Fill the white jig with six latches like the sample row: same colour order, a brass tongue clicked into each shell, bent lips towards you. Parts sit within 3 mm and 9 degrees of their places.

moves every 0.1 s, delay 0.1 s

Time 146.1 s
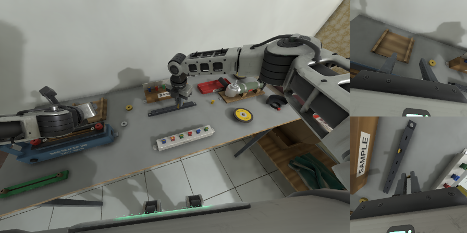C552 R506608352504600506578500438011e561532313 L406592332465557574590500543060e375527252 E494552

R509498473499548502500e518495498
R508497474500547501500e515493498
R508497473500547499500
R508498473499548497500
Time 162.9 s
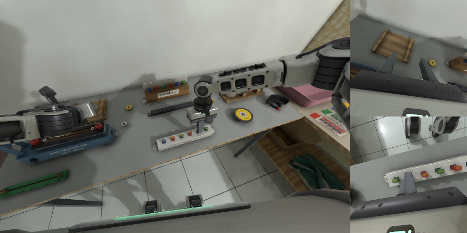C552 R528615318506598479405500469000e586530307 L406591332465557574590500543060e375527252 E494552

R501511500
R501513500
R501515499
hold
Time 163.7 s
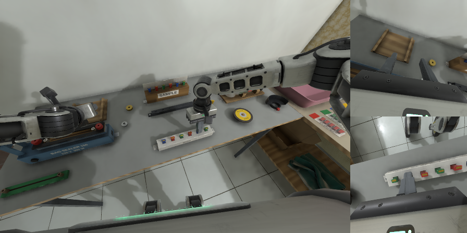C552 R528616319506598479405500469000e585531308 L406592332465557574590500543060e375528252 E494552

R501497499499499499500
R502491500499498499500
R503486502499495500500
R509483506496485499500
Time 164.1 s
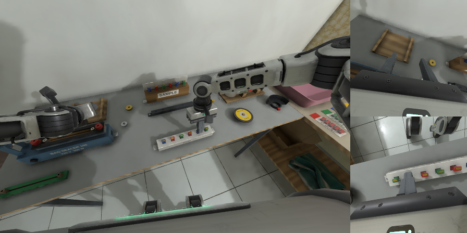C552 R528614318508597478405500467000e586529308 L406592332465557574590500543060e375527252 E494552

R515480510494475496540
R520476515492465494540e490486504
R525472517491458492540e486483505
R527471518492456490527e486480504
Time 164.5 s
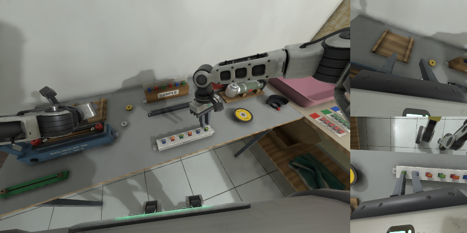C552 R534606322520595475422500437033e584525308 L406592332464557574590500543060e375527252 E494552

R527472518493456489500
R526472519495456488500
R525473518497457487500
R524473518500457488500
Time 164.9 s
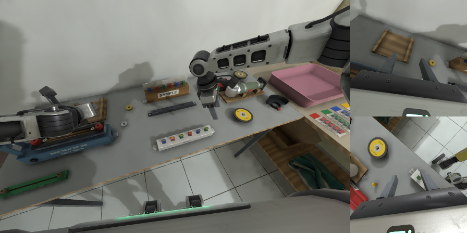C552 R546593330548587489477500403060e581517309 L406592332465557574590500543060e375527252 E494552

R524474518501458488500e513476489
R524475518503459488500e519475485
R523475518505460489500e527478480
R523475518506460490500e538487474
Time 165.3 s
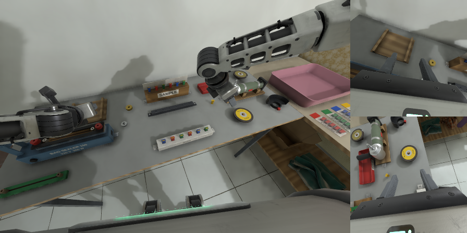C552 R556581338559577525539501408060e586507304 L406592332465557574590500543060e375527251 E494552

R522476517507461492500e552505466
R521477516508463493500e561522457
R519477516508465494500e559531449
R515481513507472495500e546531452
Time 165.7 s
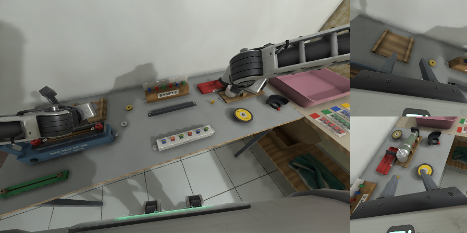C552 R565572345544567559579501439060e607508290 L406592332465557574590500543060e375527252 E494552

R511487509506480497500e532525460
R507493506504487498500
R505497503503493499500
R502499501502497500500
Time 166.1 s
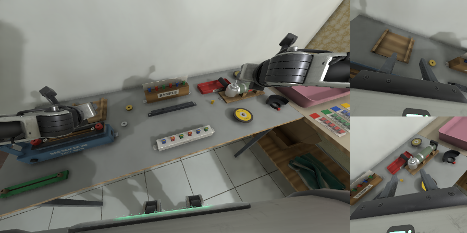C552 R571565350521558579597500475060e622519273 L406592332465557574590500543060e375527252 E494552

hold
hold
hold
hold
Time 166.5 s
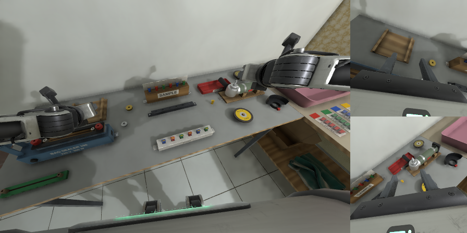C552 R571565350518557580597500477060e623520271 L406592332465557574590500543060e375527252 E494552

hold
hold
hold
hold
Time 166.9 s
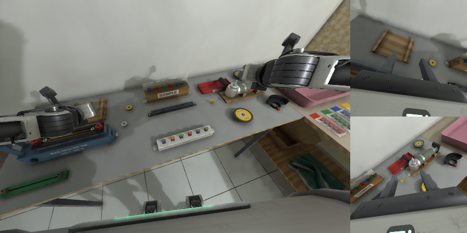C552 R571565350518557580597500477060e623520271 L406592332465557574590500543060e375527252 E494552

hold
hold
hold
hold
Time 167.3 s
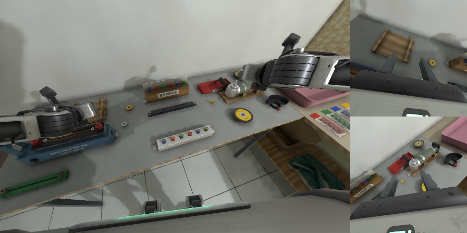C552 R571565350518557580597500477060e623520271 L406592332465557574590500543060e375527252 E494552

done
